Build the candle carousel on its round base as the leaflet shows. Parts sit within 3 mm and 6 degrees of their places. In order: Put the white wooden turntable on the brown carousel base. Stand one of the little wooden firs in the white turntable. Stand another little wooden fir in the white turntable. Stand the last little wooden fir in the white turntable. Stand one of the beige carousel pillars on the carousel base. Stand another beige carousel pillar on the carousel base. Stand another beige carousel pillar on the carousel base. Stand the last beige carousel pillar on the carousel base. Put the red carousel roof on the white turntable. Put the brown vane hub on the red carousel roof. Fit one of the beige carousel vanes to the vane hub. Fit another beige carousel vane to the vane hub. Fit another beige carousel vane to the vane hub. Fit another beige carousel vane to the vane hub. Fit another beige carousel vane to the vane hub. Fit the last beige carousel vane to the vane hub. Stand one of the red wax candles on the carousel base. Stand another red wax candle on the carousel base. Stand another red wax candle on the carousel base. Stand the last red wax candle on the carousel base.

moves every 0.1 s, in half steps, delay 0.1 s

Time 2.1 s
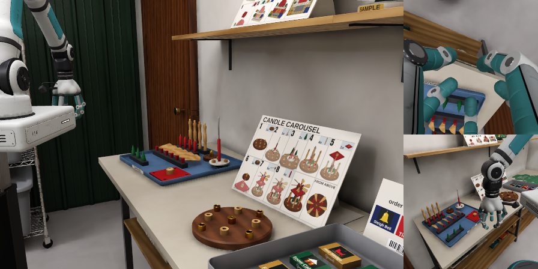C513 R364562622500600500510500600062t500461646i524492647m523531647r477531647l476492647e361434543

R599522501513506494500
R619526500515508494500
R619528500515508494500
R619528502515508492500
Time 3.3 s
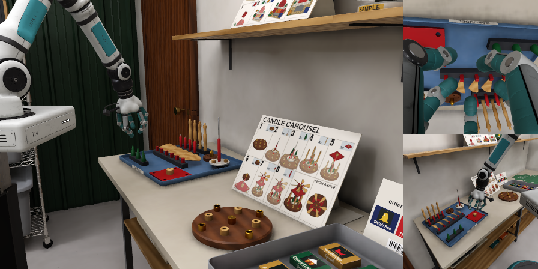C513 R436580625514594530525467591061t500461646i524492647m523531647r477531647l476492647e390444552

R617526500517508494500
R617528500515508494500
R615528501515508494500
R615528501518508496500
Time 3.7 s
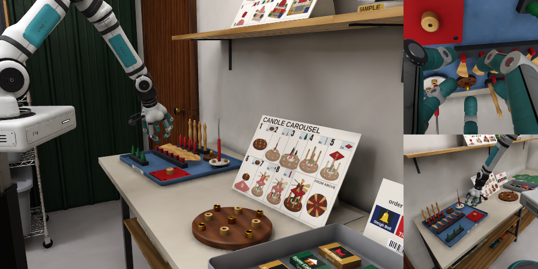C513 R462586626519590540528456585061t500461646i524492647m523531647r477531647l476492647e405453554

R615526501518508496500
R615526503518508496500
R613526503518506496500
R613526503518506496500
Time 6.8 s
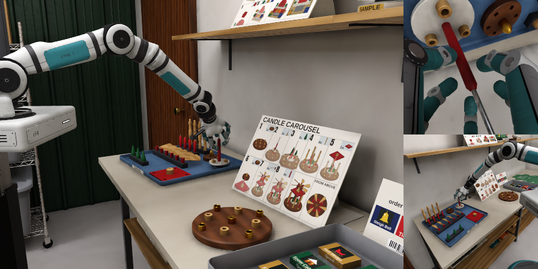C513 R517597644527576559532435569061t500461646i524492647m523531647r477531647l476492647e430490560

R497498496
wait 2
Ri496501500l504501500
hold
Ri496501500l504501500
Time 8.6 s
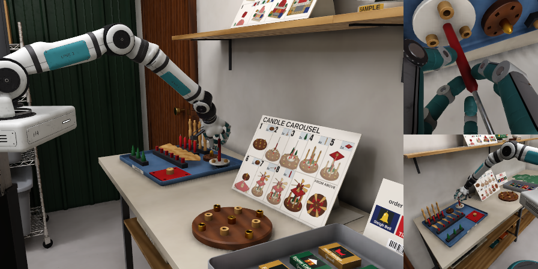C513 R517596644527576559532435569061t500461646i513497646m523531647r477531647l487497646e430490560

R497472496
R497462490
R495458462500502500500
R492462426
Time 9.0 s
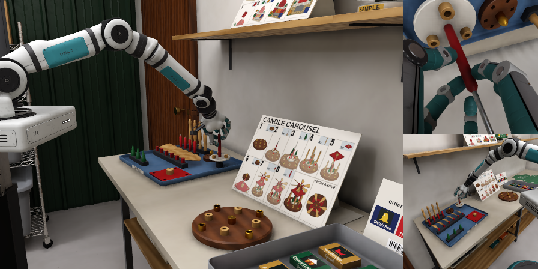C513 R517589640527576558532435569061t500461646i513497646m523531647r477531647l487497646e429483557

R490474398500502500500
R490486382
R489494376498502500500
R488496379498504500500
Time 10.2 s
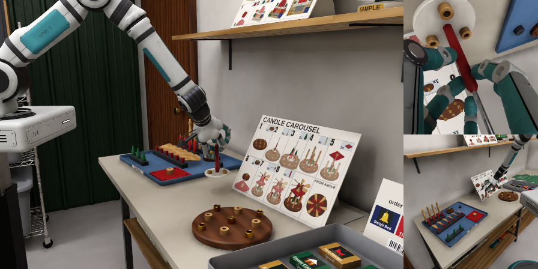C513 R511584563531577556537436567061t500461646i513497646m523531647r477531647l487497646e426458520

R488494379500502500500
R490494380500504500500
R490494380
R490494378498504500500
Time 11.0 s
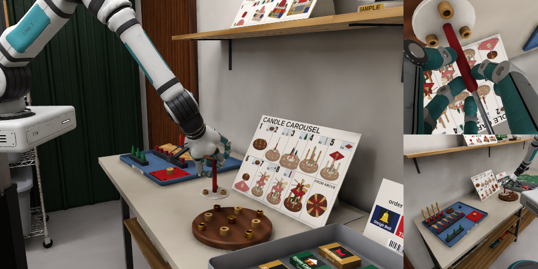C513 R507583510533577555540436565061t500461646i513497646m523531647r477531647l487497646e423457494

R490494380500504500500
R490494382
R490494392500502500500
R492496408500502500500
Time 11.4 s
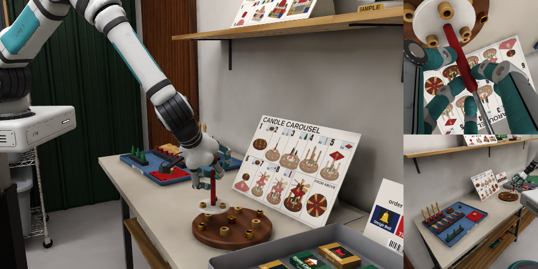C513 R506582484534576554542436564061t500461646i513497646m523531647r477531647l487497646e421460482

R493496436
R495496462
R498496484
R499498496498502500500
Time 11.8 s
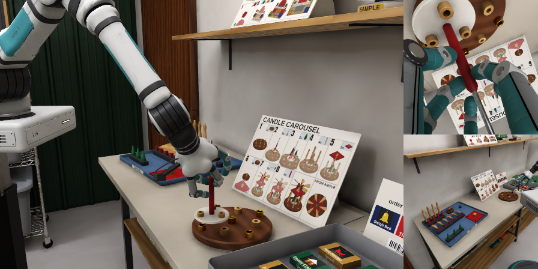C513 R505581474535576554542436564061t500461646i513497646m523531647r477531647l487497646e420462477

hold
hold
hold
hold
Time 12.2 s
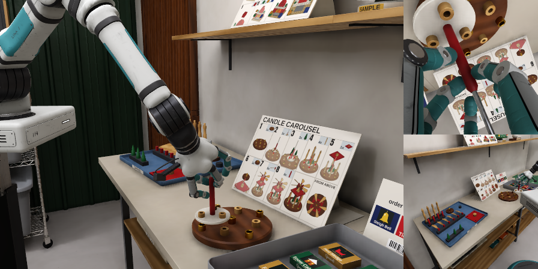C513 R505582474535577553543436564061t500461646i513497646m523531647r477531647l487497646e420462477

R498498502
hold
hold
hold
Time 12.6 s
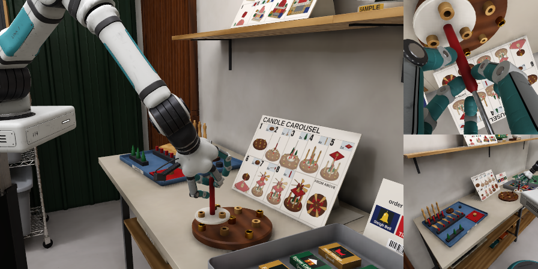C513 R505582474535577553543436564061t500461646i513497646m523531647r477531647l487497646e420462477

R501498506
R506500515
R516504530500498500500
R526508545
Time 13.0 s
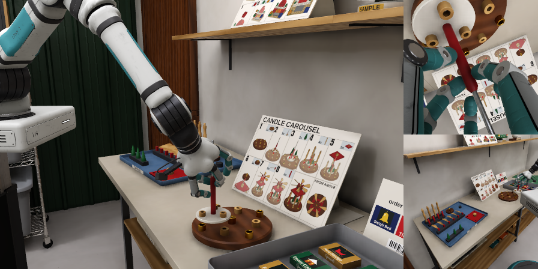C513 R507582478535577554542436564061t500461646i513497646m523531647r477531647l487497646e421462479

R536512560498498500500
R542514569498498500500
R539512565498498500500
R529510553
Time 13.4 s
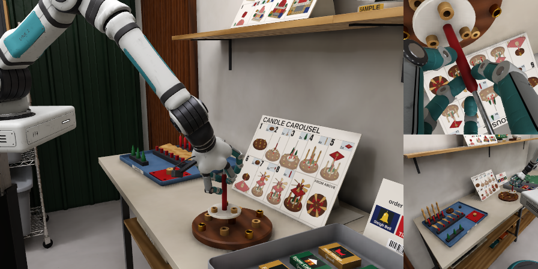C513 R516586492533578553542437566061t500461646i513497646m523531647r477531647l487497646e427465485

R516506532500498498500
R510500515
R503498506
hold
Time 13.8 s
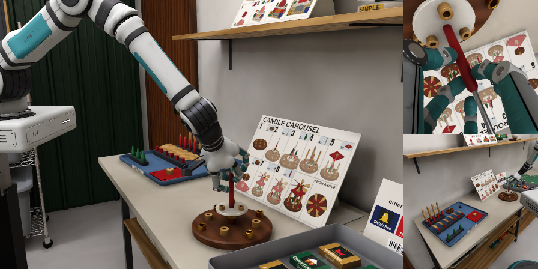C513 R519587497533578553541437566061t500461646i513497646m523531647r477531647l487497646e429467488

hold
hold
hold
hold
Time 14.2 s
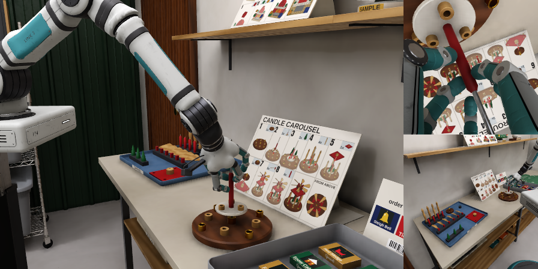C513 R519587497533578553541437566061t500461646i513497646m523531647r477531647l487497646e429467488

R498498498
hold
hold
hold
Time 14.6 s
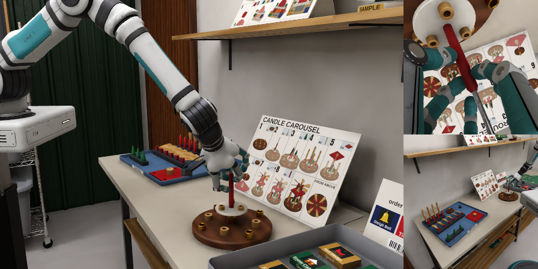C513 R519587496533578553541437566061t500461646i513497646m523531647r477531647l487497646e429467488

R498500498
R498500500
R498500500
R498502500
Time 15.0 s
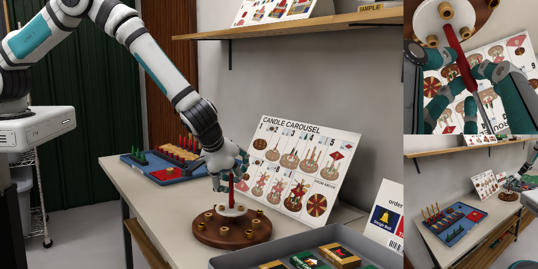C513 R519587496533578553541437566061t500461646i513497646m523531647r477531647l487497646e429467488

R498504500
R498506500
R498508500
R498510498
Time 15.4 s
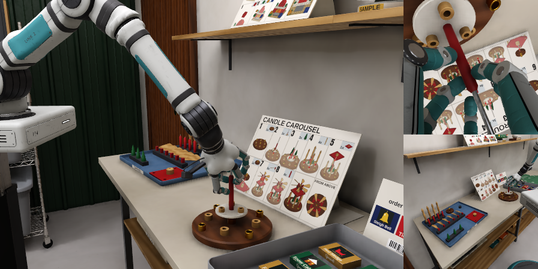C513 R519589497533578553541437566061t500461646i513497646m523531647r477531647l487497646e430468487

R498510498
R498510500
R498510500
R498510500
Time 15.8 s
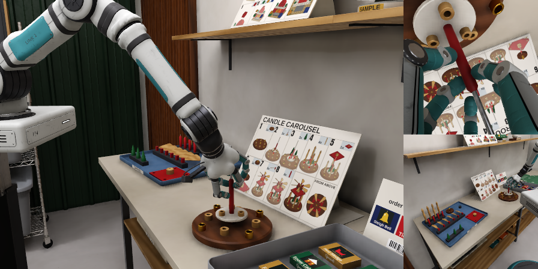C513 R519592497533578553541437566061t500461646i513497646m523531647r477531647l487497646e431470487

hold
hold
hold
Rt500496500i504499500m503504500r497504500l496499500
Rm505507501r495507501
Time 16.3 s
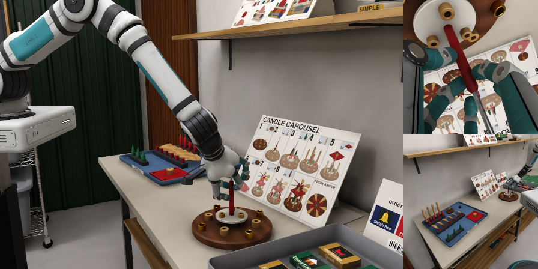C513 R519593497533578553541437566062t500461646i513497646m523532647r477532647l486497646e431471487

Rm505507501r495507501
Ri504499500m505507501r495507501l496498500
Ri503498500m505508501r495508501
Ri503498500m505508501r495508501l497498500
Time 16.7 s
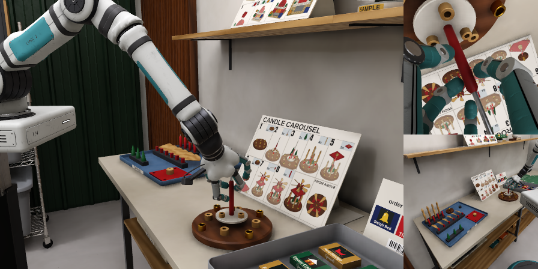C513 R519593497533578553541437566079t500457646i518496646m529540648r471540648l482495646e431471487

Ri504497500m506508500r494508500l495497500
Ri505498501m506507500r494507500l495498501
Ri504498501m506507500r494507500
Rm506508500r494508500
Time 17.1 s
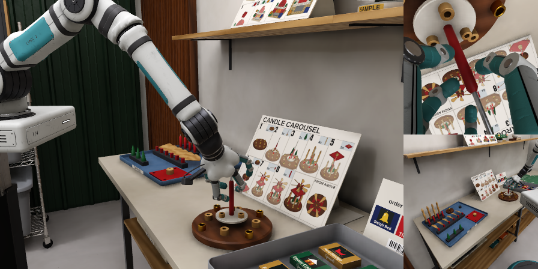C513 R519593497533578553541437566094t500457646i522493646m536549649r464549649l477493646e431471487

Rm505508499r495508499
Rm505507499r495507499
R495498495m505507500r495507500
R483498476
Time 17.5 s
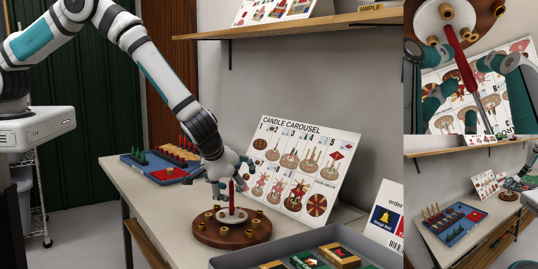C513 R519593496533578553541437566108t500457646i523493647m542558648r458558648l477493647e431470487

R470498456m504505500r496505500
R464496444m504505500r496505500
R462488445502500502500m504505500r496505500
R460454455m503505499r497505499
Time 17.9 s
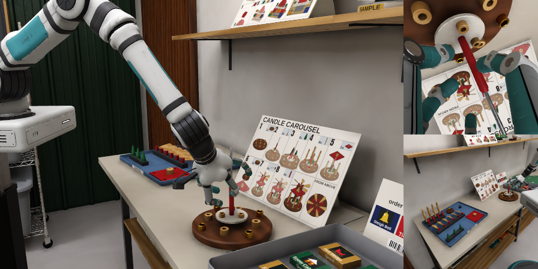C513 R512592485533578554541437566119t500457646i523493647m547565648r453565648l477493647e428469481

R457420465m504505499r496505499
R458398475m504505499r496505499
R461390481m503504499r497504499
R464388485m502503499r498503499
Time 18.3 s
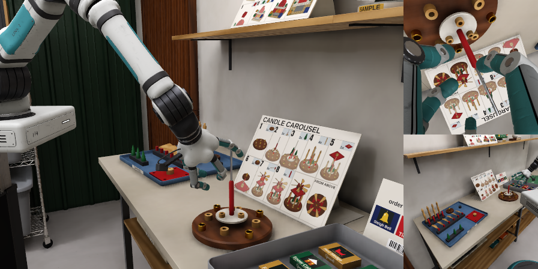C513 R503571479533578554541437566129t500457646i523493647m552571647r448571647l477493647e416455482

R461388483
R461388483
R466396484
R479436491
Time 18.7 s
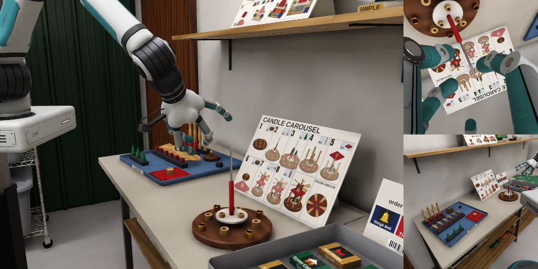C513 R495548476533578554541437566131t500457646i523493647m552572647r448572647l477493647e402443487

R492478497
hold
hold
hold
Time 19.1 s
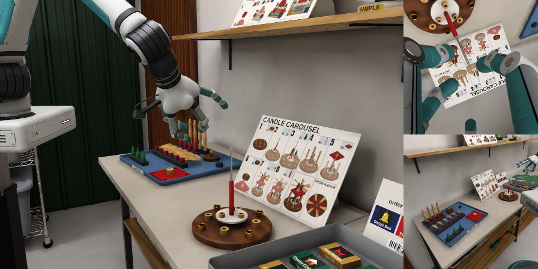C513 R495545475533578554541437566131t500457646i523493647m552572647r448572647l477493647e401442487

hold
B502499503
B508497513
B516495528
B525493542
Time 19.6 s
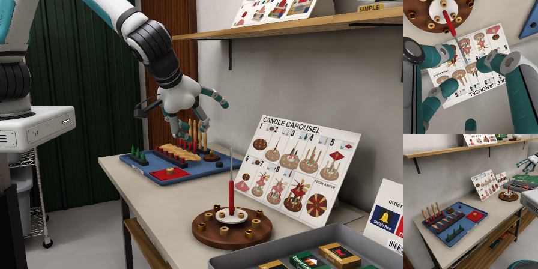C513 R497545478531578555539437567131t500457646i523493647m552572647r448572647l477493647e405442488

B532490553
B537489562
B540488569
B542488572
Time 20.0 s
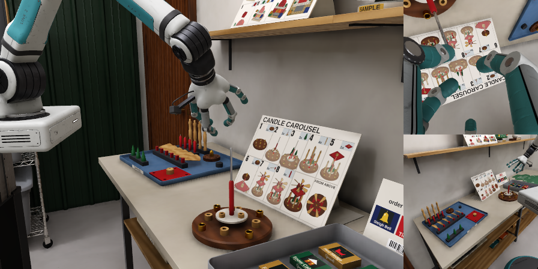C513 R516545499521578559527437573131t500457646i523493647m552572647r448572647l477493647e424442494

B542488572
B540489569
B536490563
B531491553
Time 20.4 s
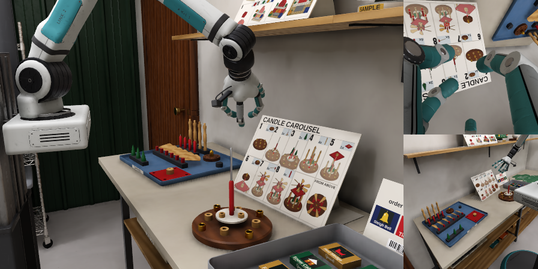C513 R533545530508578563511437577131t500457646i523493647m552572647r448572647l477493647e444442505

R494496499500500498500 B524493541
B516495528
B508497514
hold
